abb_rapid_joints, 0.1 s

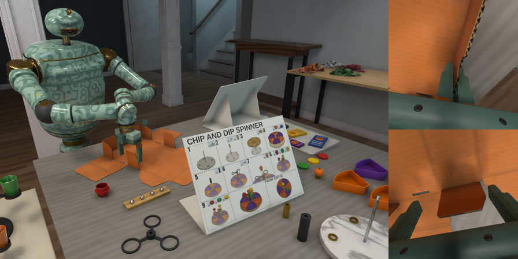R joints 78 18 -72 67 102 -110 -6, 592 -127 57, 0 1 -100, 100 -5 0, 104. L joints 63 18 -73 106 103 -128 34, 412 36 41, 0 0 -100, -100 2 0, 3. Torso joints 273. Base. Camera 1381 -860 617, -49 78 -39, 85 53 -1
T_ROB_R: MoveAbsJ [77.8,18.4,-72.2,67.0,102.5,-110.2,-6.2], vmax, fine, tool0;
T_ROB_R: g_MoveTo 103.5;
T_ROB_L: MoveAbsJ [63.2,17.9,-73.1,105.9,102.6,-128.1,33.7], vmax, fine, tool0;
T_ROB_L: g_MoveTo 3.1;
Set_torso [273.4];
Set_base [0.0,0.0,0.0];

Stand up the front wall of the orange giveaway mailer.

T_ROB_R: MoveAbsJ [77.9,20.8,-72.8,72.9,104.1,-111.6,-2.0], vmax, fine, tool0;
T_ROB_L: MoveAbsJ [62.1,17.8,-73.0,104.9,101.1,-127.4,33.2], vmax, fine, tool0;
T_ROB_L: g_MoveTo 0.3;
